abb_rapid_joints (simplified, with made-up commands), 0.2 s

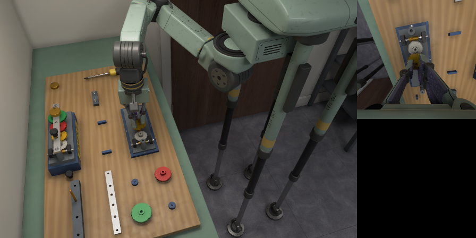R joints 66 105 -69 132 -64 95 -8, 547 24 91, 0 1 -100, 98 -22 0, 12. Torso joints 617. Base. Camera 634 658 791, -22 -63 -74, -95 33 1
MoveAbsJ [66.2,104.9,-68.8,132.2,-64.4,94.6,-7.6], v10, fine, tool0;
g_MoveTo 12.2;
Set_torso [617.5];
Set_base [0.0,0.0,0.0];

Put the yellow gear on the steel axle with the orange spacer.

MoveAbsJ [66.2,104.3,-70.2,133.0,-65.8,93.8,-7.3], v60, fine, tool0;
g_MoveTo 0.2;
Set_base [-0.1,0.0,0.0];
